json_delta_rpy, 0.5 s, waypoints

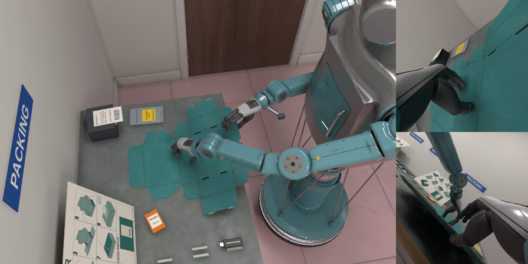R 425 -78 93, 62 22 -75, 71 25 66, 43, tips 15 17 124, 21 75 125, 4 75 125. L 614 -22 20, 14 3 -99, -69 72 -7, 42, tips 15 -18 124, 21 -75 125, 4 -75 125. Base. Camera 647 649 1211, -7 -55 -84, -99 16 -2

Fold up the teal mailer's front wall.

{"right": {"position": {"x": 44.0, "y": -0.2, "z": 62.4}, "rotation": {"roll": -1.0, "pitch": 2.9, "yaw": 0.0}, "grip": 0.42, "thumb": {"thumb_x": -0.7, "thumb_y": 2.3, "thumb_z": 0.1}, "index": {"index_x": 0.0, "index_y": 0.2, "index_z": 0.0}, "middle": {"middle_x": 0.0, "middle_y": 0.6, "middle_z": -0.2}}, "left": {"position": {"x": -0.3, "y": 1.1, "z": -10.3}, "rotation": {"roll": -0.6, "pitch": -0.3, "yaw": 0.0}, "grip": 0.28, "thumb": {"thumb_x": 2.1, "thumb_y": -7.4, "thumb_z": -0.3}, "index": {"index_x": 0.0, "index_y": -0.2, "index_z": 0.0}, "middle": {"middle_x": 0.0, "middle_y": -0.2, "middle_z": 0.1}}, "base": {"forward": 0.1, "left": 0.1, "turn_left": 0.0}}
